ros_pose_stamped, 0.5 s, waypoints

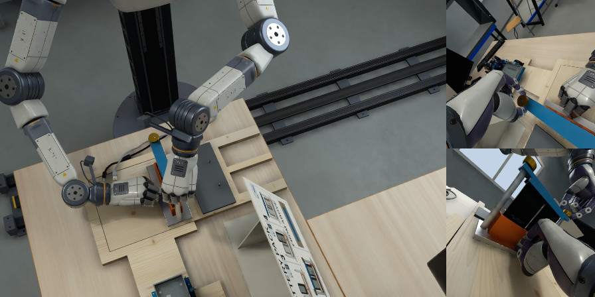R 541 -171 38, 18 63 -75, 19 73 66, 0, tips 21 44 80, 17 48 124, 6 44 74, -10 40 66, -23 39 60. L 627 -140 193, 0 0 -100, -82 57 0, 10, tips 8 -28 124, 21 -61 125, 6 -45 70, -10 -42 62, -22 -41 56. Camera 1143 -249 1340, -45 20 -87, 37 93 2
right_pose: {position: {x: 0.5412, y: -0.1709, z: 0.0381}, orientation: {x: 0.123, y: 0.928, z: 0.349, w: 0.050}}
right_gripper: {position: 0.0000}
right_thumb: {thumb_x: 0.0207, thumb_y: 0.0445, thumb_z: 0.0801}
right_index: {index_x: 0.0172, index_y: 0.0476, index_z: 0.1243}
right_middle: {middle_x: 0.0061, middle_y: 0.0436, middle_z: 0.0745}
right_ring: {ring_x: -0.0098, ring_y: 0.0400, ring_z: 0.0664}
right_little: {little_x: -0.0227, little_y: 0.0388, little_z: 0.0598}
left_pose: {position: {x: 0.6273, y: -0.1404, z: 0.1934}, orientation: {x: 0.464, y: -0.886, z: 0.001, w: 0.002}}
left_gripper: {position: 0.0100}
left_thumb: {thumb_x: 0.0085, thumb_y: -0.0280, thumb_z: 0.1240}
left_index: {index_x: 0.0213, index_y: -0.0613, index_z: 0.1250}
left_middle: {middle_x: 0.0065, middle_y: -0.0445, middle_z: 0.0697}
left_ring: {ring_x: -0.0100, ring_y: -0.0422, ring_z: 0.0618}
left_little: {little_x: -0.0217, little_y: -0.0408, little_z: 0.0556}

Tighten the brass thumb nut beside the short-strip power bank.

right_pose: {position: {x: 0.5401, y: -0.1720, z: 0.0263}, orientation: {x: 0.129, y: 0.932, z: 0.337, w: 0.047}}
right_thumb: {thumb_x: 0.0210, thumb_y: 0.0448, thumb_z: 0.0804}
right_index: {index_x: 0.0201, index_y: 0.0329, index_z: 0.1175}
right_middle: {middle_x: 0.0062, middle_y: 0.0436, middle_z: 0.0749}
right_ring: {ring_x: -0.0098, ring_y: 0.0397, ring_z: 0.0666}
right_little: {little_x: -0.0226, little_y: 0.0388, little_z: 0.0597}
left_pose: {position: {x: 0.6290, y: -0.1409, z: 0.1915}, orientation: {x: 0.464, y: -0.886, z: 0.002, w: 0.000}}
left_gripper: {position: 0.0000}
left_thumb: {thumb_x: 0.0004, thumb_y: -0.0325, thumb_z: 0.1239}
left_index: {index_x: 0.0296, index_y: -0.0569, index_z: 0.1248}
left_middle: {middle_x: 0.0065, middle_y: -0.0445, middle_z: 0.0693}
left_ring: {ring_x: -0.0101, ring_y: -0.0421, ring_z: 0.0611}
left_little: {little_x: -0.0213, little_y: -0.0409, little_z: 0.0551}
